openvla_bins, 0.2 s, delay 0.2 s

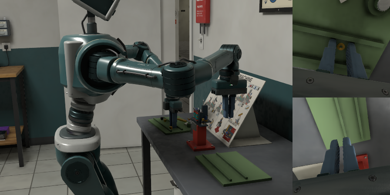R 284 57 1270, 2 98 20, -98 6 -19, 8. L 128 128 1741, 2 97 22, 31 21 -93, 19. Base. Camera 1379, -3 -98 -22

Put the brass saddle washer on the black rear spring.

128 128 128 128 128 128 21 132 131 115 128 129 128 43 128 128 128
